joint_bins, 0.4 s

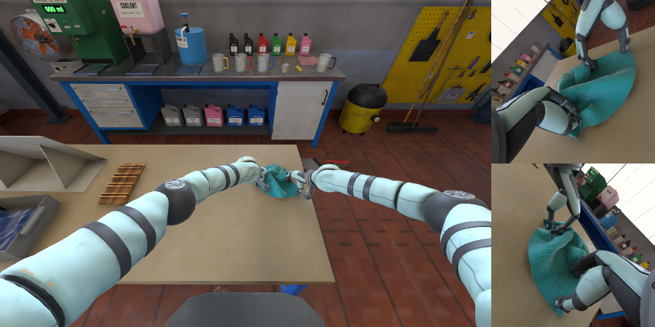R joints 54 46 -79 70 69 -21 21, 562 -200 866, 9 6 -99, 84 53 11, 46, tips 13 9 104, 18 68 105, 3 68 105. L joints 69 -1 -87 28 75 -33 35, 577 -65 863, 0 0 -100, -87 50 0, 0, tips 14 -37 102, 17 -48 105, 3 -45 104. Torso joints 371. Base. Head 0 45. Camera 86 -1 1504, 69 0 -72, 0 -100 0

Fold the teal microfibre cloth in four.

129 127 127 127 130 128 127 73 128 147 126 128 119 127 128 123 127 128 128 128 127 129 128 126 0 128 128 128 128 128 128 128 128 128 128 128 128 128 128 128
